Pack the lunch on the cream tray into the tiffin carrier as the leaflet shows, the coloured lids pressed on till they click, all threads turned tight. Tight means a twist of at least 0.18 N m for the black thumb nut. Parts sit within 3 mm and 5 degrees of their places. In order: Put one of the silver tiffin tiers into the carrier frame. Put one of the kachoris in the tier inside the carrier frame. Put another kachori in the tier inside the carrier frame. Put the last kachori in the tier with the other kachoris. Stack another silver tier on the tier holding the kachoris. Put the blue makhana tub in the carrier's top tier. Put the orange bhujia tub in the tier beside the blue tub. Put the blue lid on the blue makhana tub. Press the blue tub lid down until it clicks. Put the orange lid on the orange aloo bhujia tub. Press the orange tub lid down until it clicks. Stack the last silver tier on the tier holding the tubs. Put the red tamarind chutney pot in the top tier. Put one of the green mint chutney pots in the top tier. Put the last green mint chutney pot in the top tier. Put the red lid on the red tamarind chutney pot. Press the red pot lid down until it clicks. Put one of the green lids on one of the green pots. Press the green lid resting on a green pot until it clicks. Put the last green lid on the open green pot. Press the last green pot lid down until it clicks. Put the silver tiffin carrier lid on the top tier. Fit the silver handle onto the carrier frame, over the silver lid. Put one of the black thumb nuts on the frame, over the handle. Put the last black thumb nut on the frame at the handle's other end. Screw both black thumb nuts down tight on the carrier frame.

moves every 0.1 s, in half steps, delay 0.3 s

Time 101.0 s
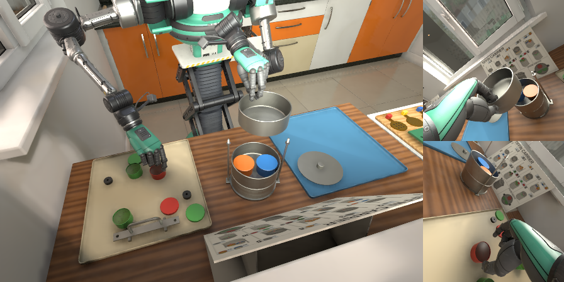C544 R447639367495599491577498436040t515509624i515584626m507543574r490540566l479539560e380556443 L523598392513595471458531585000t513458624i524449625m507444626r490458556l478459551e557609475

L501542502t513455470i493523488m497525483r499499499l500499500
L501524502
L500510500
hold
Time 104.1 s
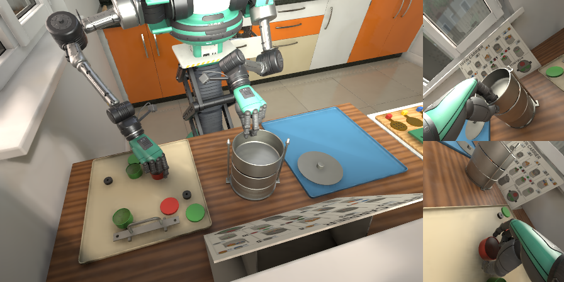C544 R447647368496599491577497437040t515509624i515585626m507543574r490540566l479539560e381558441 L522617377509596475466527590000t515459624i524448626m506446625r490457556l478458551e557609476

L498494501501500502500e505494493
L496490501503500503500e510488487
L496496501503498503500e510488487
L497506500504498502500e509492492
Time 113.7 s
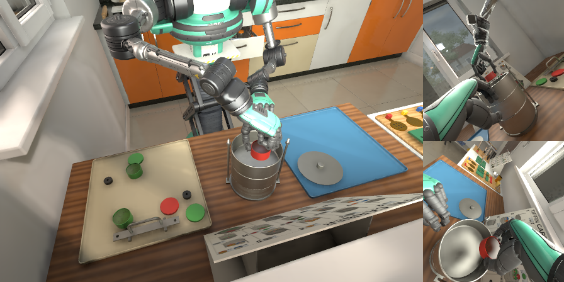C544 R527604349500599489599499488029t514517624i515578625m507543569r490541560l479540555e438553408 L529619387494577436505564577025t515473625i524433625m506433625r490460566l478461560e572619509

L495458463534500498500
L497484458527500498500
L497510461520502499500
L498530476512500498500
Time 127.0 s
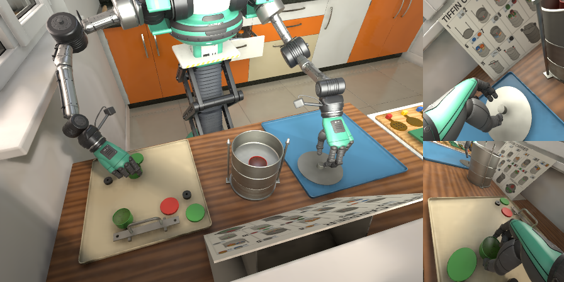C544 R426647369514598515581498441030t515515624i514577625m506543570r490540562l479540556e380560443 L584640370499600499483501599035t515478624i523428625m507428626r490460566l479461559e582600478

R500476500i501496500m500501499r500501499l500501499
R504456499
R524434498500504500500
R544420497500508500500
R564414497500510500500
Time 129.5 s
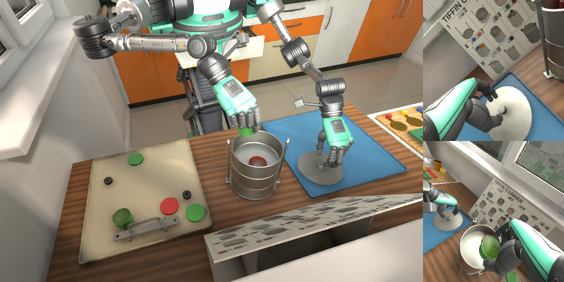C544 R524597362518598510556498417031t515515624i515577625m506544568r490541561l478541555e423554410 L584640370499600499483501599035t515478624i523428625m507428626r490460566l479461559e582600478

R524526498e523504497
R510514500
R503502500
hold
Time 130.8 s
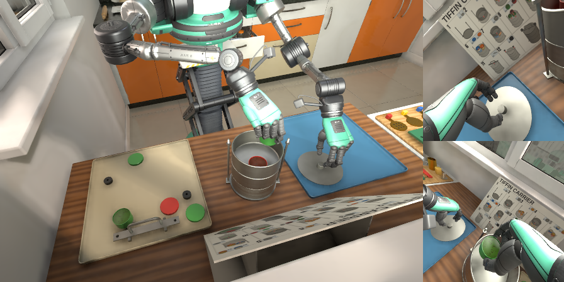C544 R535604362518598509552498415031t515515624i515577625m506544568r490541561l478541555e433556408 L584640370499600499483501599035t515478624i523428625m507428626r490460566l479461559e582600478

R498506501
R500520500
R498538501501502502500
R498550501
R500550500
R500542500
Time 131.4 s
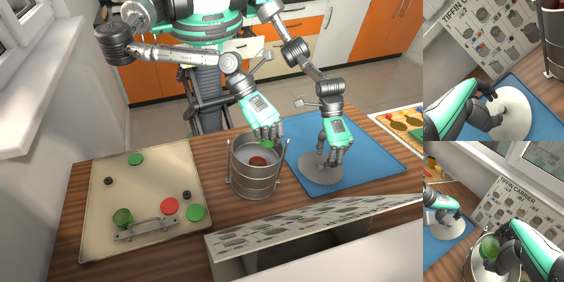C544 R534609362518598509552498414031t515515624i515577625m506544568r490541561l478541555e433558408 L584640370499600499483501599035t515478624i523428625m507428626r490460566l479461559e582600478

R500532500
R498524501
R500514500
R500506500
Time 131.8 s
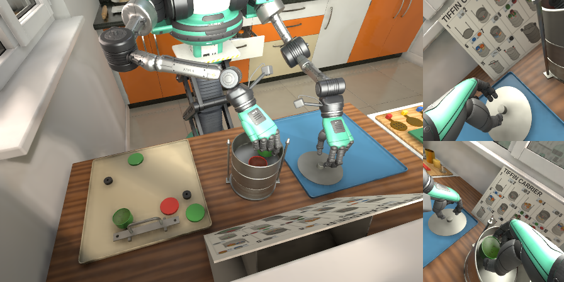C544 R534618362518598509552499414031t515515624i515577625m506544568r490541561l478541555e434562409 L584640370499600499483501599035t515478624i523428625m507428626r490460566l479461559e582600478

hold
hold
Rt499503500i500496500
Rt500501500i500499500
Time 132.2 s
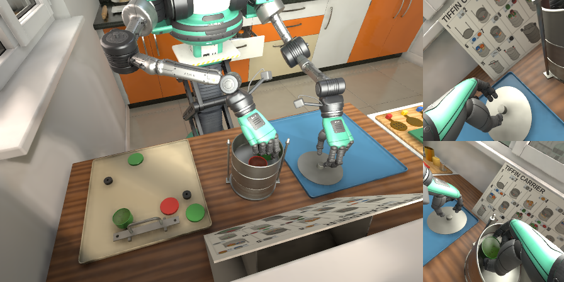C544 R534620362518598509551498414031t515515624i515577625m506544568r490541561l478541555e434563409 L584640370499600499483501599035t515478624i523428625m507428626r490460566l479461559e582600478

Rt500499500i500501500
Ri500502500
Rt500498500i500502500
Rt500497500i500502500
Ri500502500
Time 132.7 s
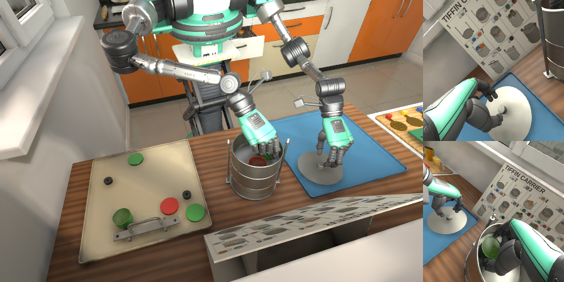C544 R534620362518598509551498414032t514514624i515579625m506544568r490541561l478541555e434563409 L584640370499600499483501599035t515478624i523428625m507428626r490460566l479461559e582600478

Ri500502500m500500503r500500502l500500502
R498498501t501500500m500499504
R498482501m500499505
R498460501m500500503r500500502l500500502
R489434496497510503500r500500502e492464496
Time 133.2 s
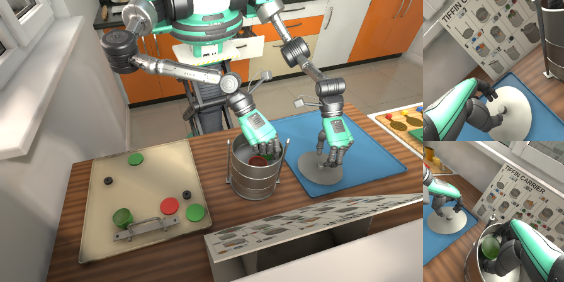C544 R534620362518598509552498414036t514511624i515581625m506544571r490541562l478540556e434563409 L584640370499600499483501599035t515478624i523428625m507428626r490460566l479461559e582600478

R474418493495520507500m500500501r500500502e487454497
R450422486496530508500l501499501e476458502
R428438479496534508500r500499501e465466505
R412458471496536511500r500499501
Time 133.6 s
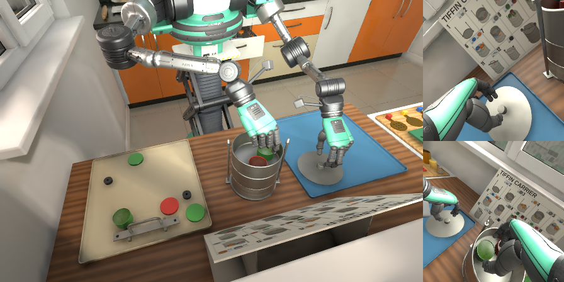C544 R532608361516598506545498411036t515512624i515581625m506544574r490541565l478540558e432557408 L584640370499600499483501599035t515478624i523428625m507428626r490460566l479461559e582600478

R404476468497534513500l500499501
R401490467499534511500
R400498466499534511500
R400506466499532511500e460492514
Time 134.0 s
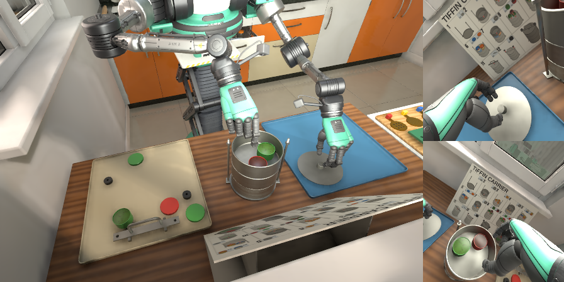C544 R514598355510599500522498402036t515512624i515581625m506543574r490540566l479539559e423551410 L584640370499600499483501599035t515478624i523428625m507428626r490460566l479461559e582600478

R400514466499532511500e463494515
R401522467499532511500e467500514
R404526468500530510500e473506512
R404530468500530510500e476508512
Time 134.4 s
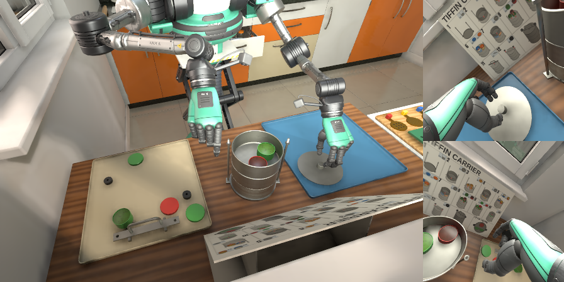C544 R493599348503600497498497400036t515512624i515581625m506543574r490540566l478539560e415550413 L584640370499600499483501599035t515478624i523428625m507428626r490460566l479461559e582600478

R405534466502530509500e482508510
R407540468502528509500
R408544469502528509500
R408548469503528510500
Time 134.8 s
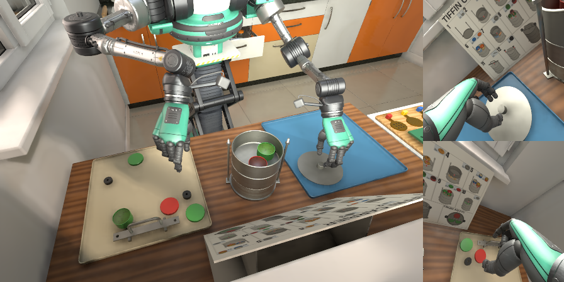C544 R472606341496600498476497403036t515512624i515581625m506543574r490540566l478539560e410552415 L584640369499600499483501599035t515478624i523428625m507428626r490460566l479461559e582600478

R412552468503528510500
R416556470502528509500
R420560472502526506500e512516493
R424564474504526507500e519516492
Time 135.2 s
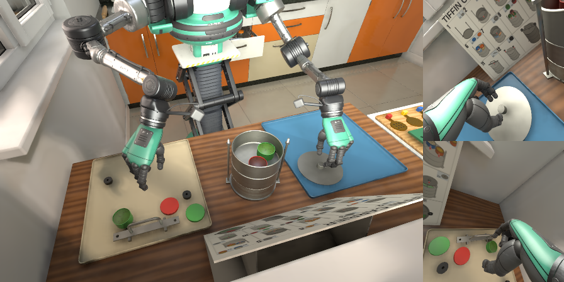C544 R452616334489599502457497410036t515512624i515581625m506543574r490540566l478539560e409556416 L584640370499600499483501599035t515478624i523428625m507428626r490460566l479461559e582600478

R431564476504524507500
R445558480502520506500
R455550485501516504500
R470536491501512504500
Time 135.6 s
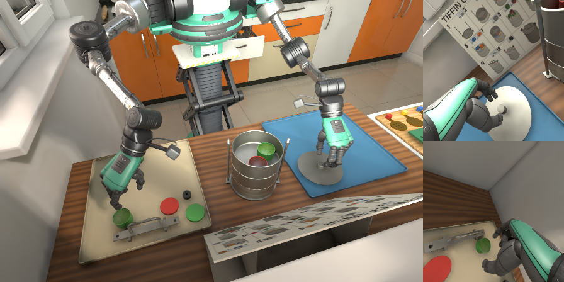C544 R436629328485599508441497420036t515512624i515581625m506543574r490540566l478539560e413560414 L584640370499600499483501599035t515478624i523428625m507428626r490460566l479461559e582600478

R481526495500508503500
R492512496
R497504500500500500500
hold
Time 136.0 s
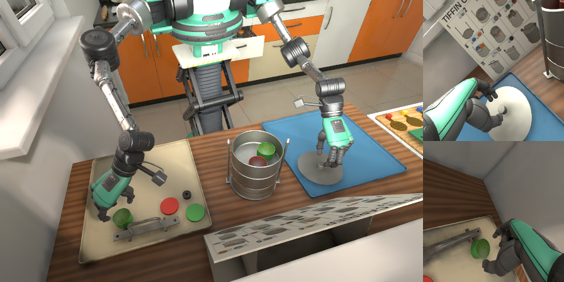C544 R429638326483598510433496426036t515512624i515581625m506543574r490540566l478539560e417564413 L584640370499600499483501599035t515478624i523428625m507428626r490460566l479461559e582600478

hold
R500510500t500497500i500503500
R502524499501500502500
R502532499
R501534502
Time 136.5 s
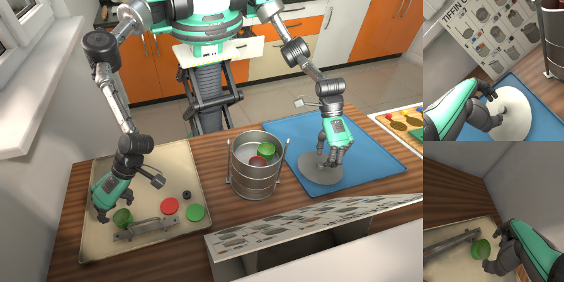C544 R428639326483598510433496426036t515511624i515582625m506543574r490540566l478539560e418565413 L584640370499600499483501599035t515478624i523428625m507428626r490460566l479461559e582600478

R498528501
R501520502
hold
R500502500
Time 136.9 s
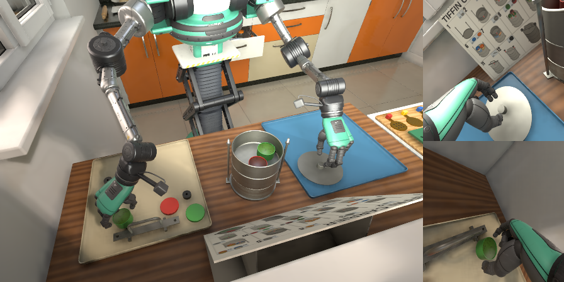C544 R428646326483598511433496426040t515509624i515584625m506543574r490540566l478539560e421568413 L584640370499600499483501599035t515478624i523428625m507428626r490460566l479461559e582600478

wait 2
R500500500500498500500t500504500i500497500
Rt500506500i500495500
hold
Rt500504500i500495500
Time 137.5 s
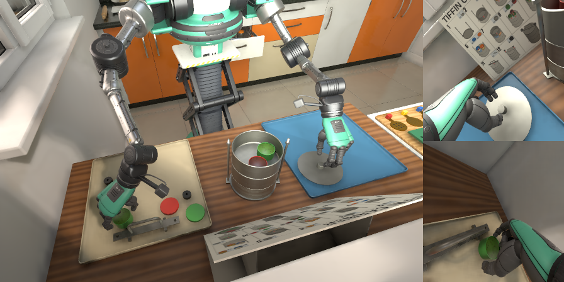C544 R428647326483598511433496425040t515509624i515584625m506543574r490540566l478539560e421569413 L584640370499600499483501599035t515478624i523428625m507428626r490460566l479461559e582600478

Rt500503500i500495500
Rt500503500i500495500
Rt500501500i500498500
Rt501504500i501496500m500500498r500501498l501501498
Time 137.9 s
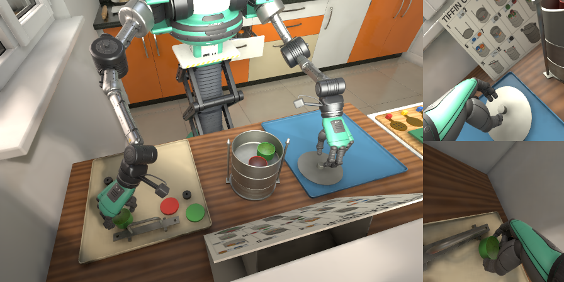C544 R428647326482598511434496425030t515515624i515577626m506543574r490540566l478539560e421569413 L584640370499600499483501599035t515478624i523428625m507428626r490460566l479461559e582600478

Rm500500497r500500497
Rt501505500i501495500m500500497l501500497
Ri500495499m500500497r500500497l500500498
Rt500505499m500500497l500500498
hold
R500494500r500501499l500501499
R501476502
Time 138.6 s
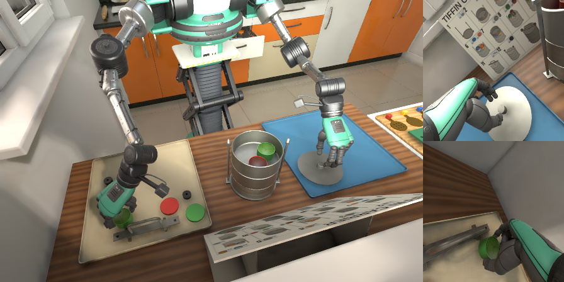C544 R428647326482598511434496425030t515515624i515576625m506543570r490540562l479539556e421569413 L584640370499600499483501599035t515478624i523428625m507428626r490460566l479461559e582600478

R507456502
R526434510e483464498
R546420519502500499500
R566416527
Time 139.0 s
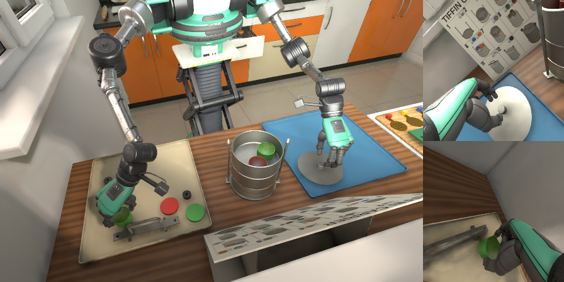C544 R429643326482598511434496425029t515515624i515576625m506543569r490541561l478540555e419567413 L584640369499600499483501599035t515478624i523428625m507428626r490460566l479461559e582600478

R577422530
R583428533500502500500
R587432534e524472488
R592434536502502499500
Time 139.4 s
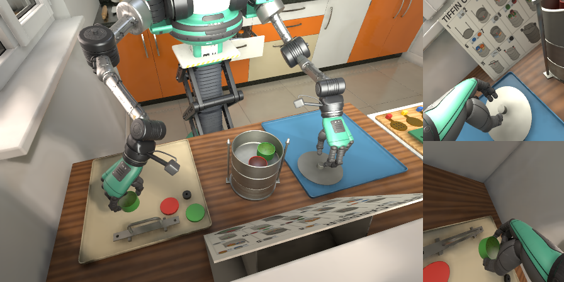C544 R441627331483598511434497425029t515515624i515576625m506543569r490541561l478540555e417560412 L584640370499600499483501599035t515478624i523428625m507428626r490460566l479461559e582600478

R594438537
R593442538503502500500
R594446537
R596448538e558478489
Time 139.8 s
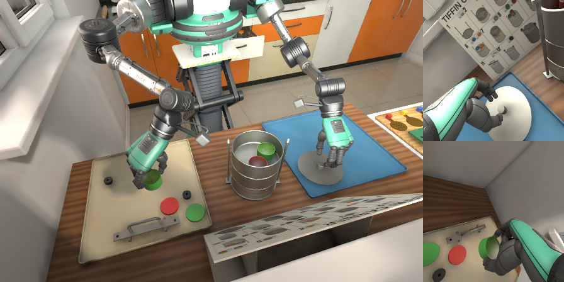C544 R460613338484598511433497426029t515515624i515576625m506543569r490541561l478540555e423555410 L584640370499600499483501599035t515478624i523428625m507428626r490460566l479461559e582600478

R597452540e562476491
R597454540502502499500e569480493
R600462540e574484496
R603466540e579470502
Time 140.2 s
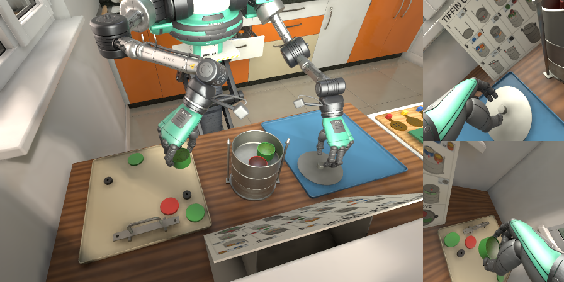C544 R480602346483598512433497426029t515515624i515576625m506543569r490541561l478540555e435550408 L584640369499600499483501599035t515478624i523428625m507428626r490460566l479461559e582600478

R604476542e587458509
R601486541499502498500e589460515
R596504538e589484518
R575526529
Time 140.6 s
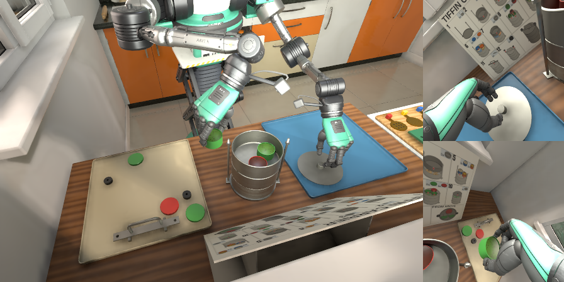C544 R502595355484598513432498427029t515515624i515576625m506543569r490541561l478540555e452544408 L584640369499600499483501599035t515478624i523428625m507428626r490460566l479461559e582600478

R550542521
R526542510
R511532504
R501518502
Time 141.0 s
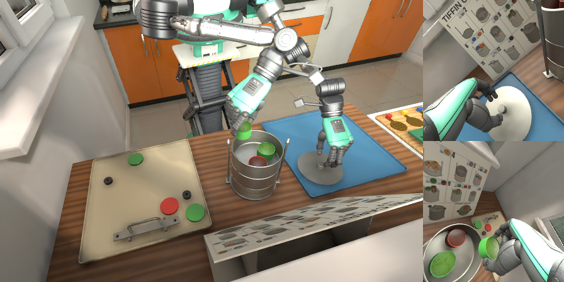C544 R518600362484598512431498427029t515515624i515576625m506543569r490541561l478540555e467545412 L584641370499600499483501599035t515478624i523428625m507428626r490460566l479461559e582600478

hold
hold
hold
R498514501502502499500
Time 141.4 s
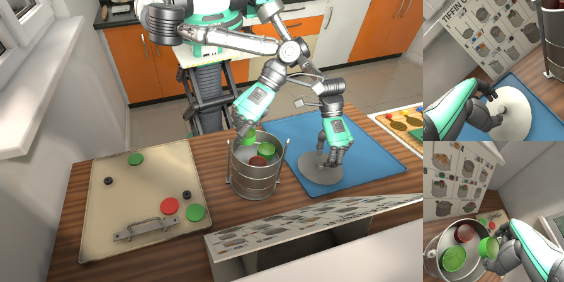C544 R519604362485598512431498427029t515515624i515576625m506543569r490541561l478540555e468547412 L584640370499600499483501599035t515478624i523428625m507428626r490460566l479461559e582600478

R498530501
R498546501
R500552500
R501550502
R501540502
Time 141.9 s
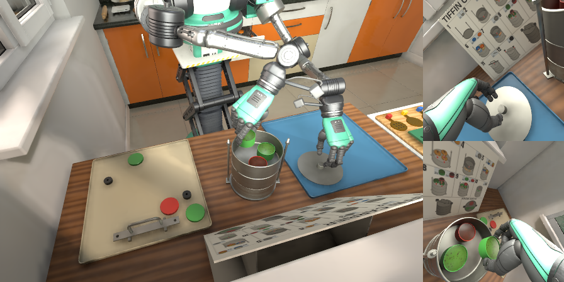C544 R519608362485598513431499428029t515515624i515576625m506543569r490541561l478540555e468550412 L584640370499600499483501599035t515478624i523428625m507428626r490460566l479461559e582600478

R500528500
R498520501
R498510501
hold
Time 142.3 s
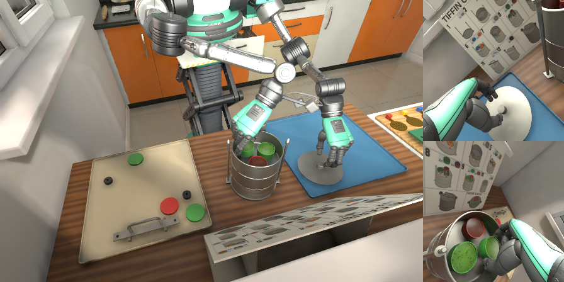C544 R520618363485598513431499428029t515515624i515576625m506543569r490541561l478540555e469555413 L584640370499600499483501599035t515478624i523428625m507428626r490460566l479461559e582600478

hold
hold
Rt500502500i501498500
Rt500501500i500499500
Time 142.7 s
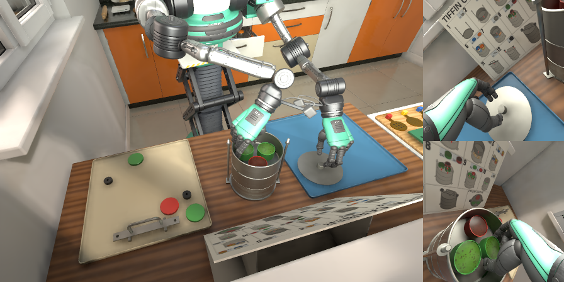C544 R519620363485598513431499428029t515515624i515576625m506543569r490541561l478540555e469556413 L584640370499600499483501599035t515478624i523428625m507428626r490460566l479461559e582600478

Rt500499500i500501500
Rt500498500i500502500
Rt500497500i500503500
Rt500497500i500503500
Rt500498500i500503500m500500501r500500501l500500501
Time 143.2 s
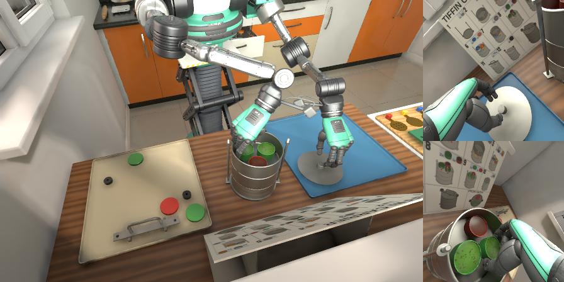C544 R519620363485598513431499428032t515514624i515578625m506543569r490541561l478540555e469556413 L584640370499600499483501599035t515478624i523428625m507428626r490460566l479461559e582600478

R500500500m500500503r500500502l500500502
R500488500m500500504e504488499
R500468500m500500504r500500502l500500502
R497442500500492500500r500500502
R493424498501478502500m500500502
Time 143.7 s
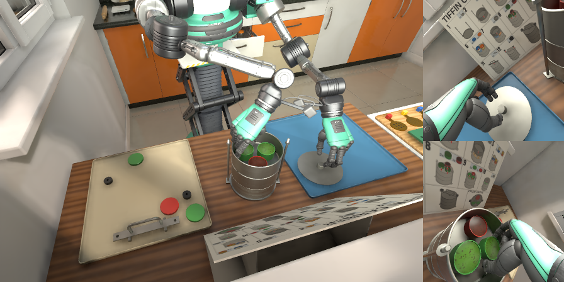C544 R519620363485598513431499428036t515512624i515581625m506543570r490541562l478540557e469555413 L584640370499600499483501599035t515478624i523428625m507428626r490460566l479461559e582600478

R486418496501466502500r500500502l500499501
R479428494500462500500e443450487
R475442492500460500500r500499501
R473454489500460500500l501500501
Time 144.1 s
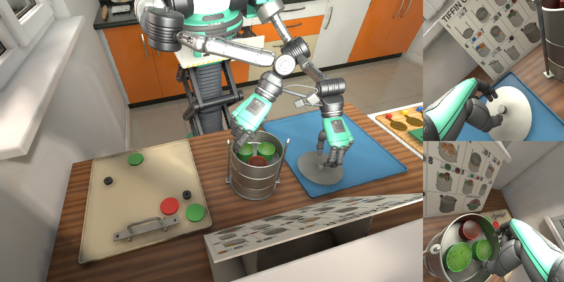C544 R519607362483598511439499421036t515511624i515581625m506543574r490541564l478540558e463547410 L584640370499600499483501599035t515478624i523428625m507428626r490460566l479461559e582600478

R470466488500460500500l501500501
R466474487500460500500
R465482485500462500500
R465486485500462500500
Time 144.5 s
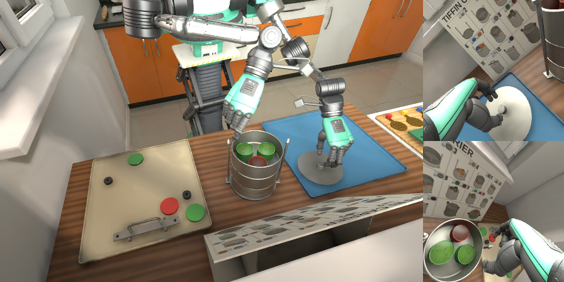C544 R513596360481598506464499407036t515511624i515581625m506543574r490540566l478539559e449540409 L584640370499600499483501599035t515478624i523428625m507428626r490460566l479461559e582600478

R463492486500460500500e433494506
R462496485500460500500e431494510
R462502485500460500500
R460506486500460500500
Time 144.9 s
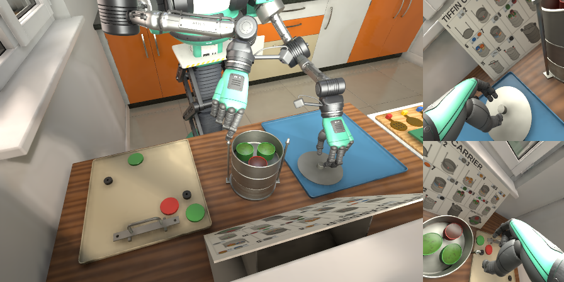C544 R506592356480598500492498400036t515511624i515581625m506543574r490540566l479539560e435538409 L584640370499600499483501599035t515478624i523428625m507428626r490460566l479461559e582600478

R459512484502462499500
R459514482502462499500
R460516483500460500500
R459520484500460500500
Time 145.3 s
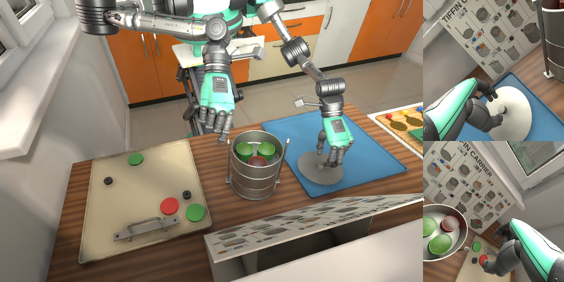C544 R497593353480598494522498402036t515511624i515581625m506543574r490540566l479539560e420539412 L584640370499600499483501599035t515478624i523428625m507428626r490460566l479461559e582600478

R459524484500460500500
R459528484500460500500
R458532483500462500500
R458536483500462500500
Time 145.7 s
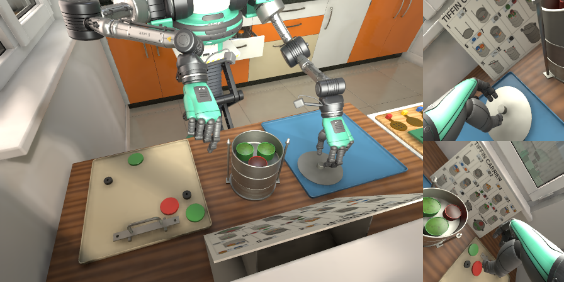C544 R489597349483598489549499413036t515511624i515581625m506543574r490540566l479539560e409543416 L584640370499600499483501599035t515478624i523428625m507428626r490460566l479461559e582600478

R459538484500460500500e473510517
R459542484500460500500e480516511
R460546483500460500500e485520510
R459554484502460499500
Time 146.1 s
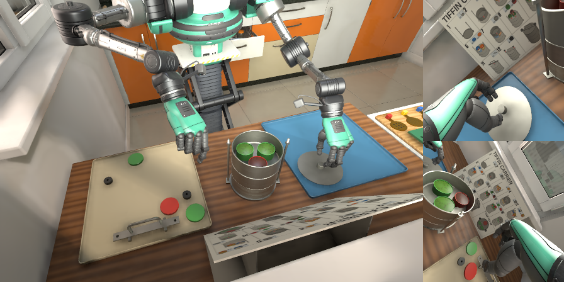C544 R481604345486598484572499430036t515511624i515581625m506543574r490540566l479539560e402547420 L584640370499600499483501599035t515478624i523428625m507428626r490460566l479461559e582600478

R462550482499460498500
R460562486500460500500
R463566486500458500500
R466570487500460500500
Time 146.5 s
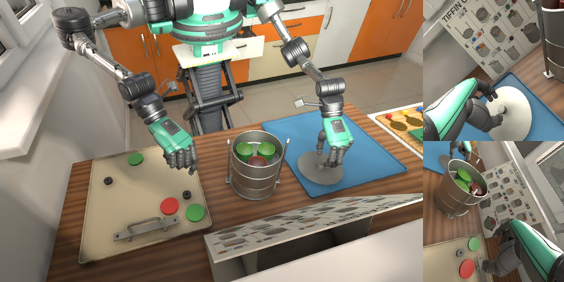C544 R472614341492598482589499454036t515511624i515582625m506543574r490540566l479539560e400552421 L584640369499600499483501599035t515478624i523428625m507428626r490460566l479461559e582600478

R470570486499464498500
R476564489499468498500
R481552492500474500500
R486536496498482501500
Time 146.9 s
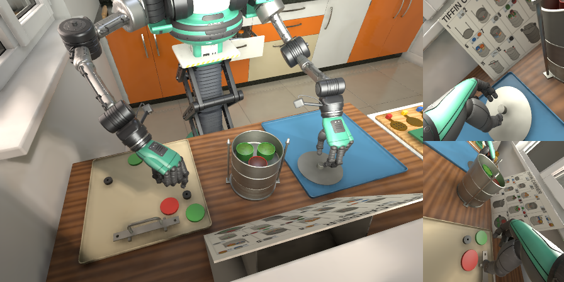C544 R465629338497598480598499480036t515511624i515581625m506543574r490540566l479539560e404561419 L584640370499600499483501599035t515478624i523428625m507428626r490460566l479461559e582600478

R492522496498490501500
hold
hold
hold
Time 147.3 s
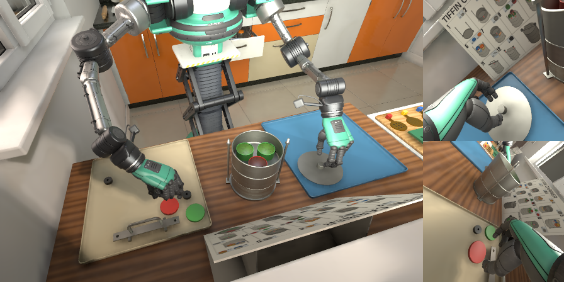C544 R461639336501598480600498497036t515511624i515581625m506543574r490540566l479539560e409567418 L584640370499600499483501599035t515478624i523428625m507428626r490460566l479461559e582600478

R498514501t500495500i500506500
R498530501
R500542503t500495500e513514497
R500540500499500498500e515514496
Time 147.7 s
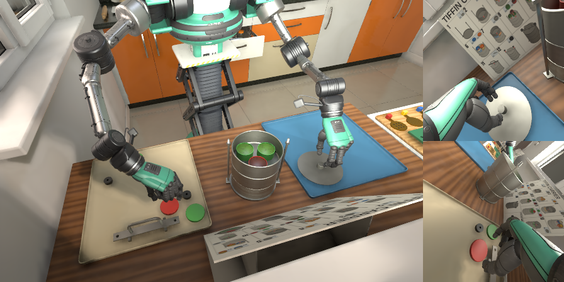C544 R461639336501598479600498497036t515511624i515582625m506543574r490540566l479539560e409567417 L584640370499600499483501599035t515478624i523428625m507428626r490460566l479461559e582600478

R499534498
R498526501
R498514501
hold
